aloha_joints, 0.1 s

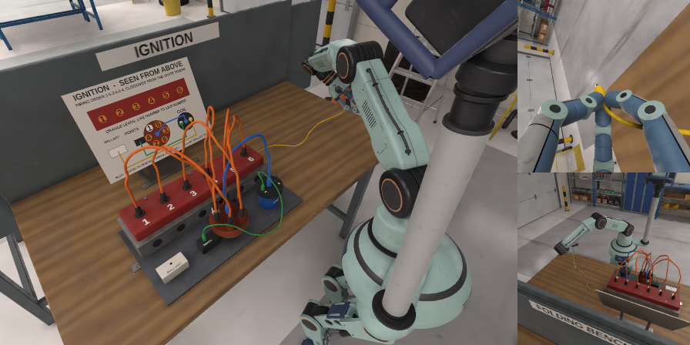R joints 40 52 61 -36 103 -37, 269 -446 1020, -84 -10 -53, 54 -4 -84, 2, tips 0 -8 147, 8 5 148, -8 4 147. Torso joints 275. Base. Camera -6 593 1621, 43 -58 -69, -80 -60 1
[0.704, 0.902, 1.070, -0.621, 1.794, -0.654, 0.01, 0.000, -0.008, 0.147, 0.008, 0.005, 0.148, -0.008, 0.004, 0.147, 0.275, 0.000, 0.000, 0.000]

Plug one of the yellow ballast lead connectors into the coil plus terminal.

[0.739, 0.782, 1.124, -0.603, 1.808, -0.626, 0.00, 0.000, -0.002, 0.143, -0.001, 0.000, 0.142, 0.000, -0.001, 0.142, 0.275, 0.000, 0.000, 0.000]
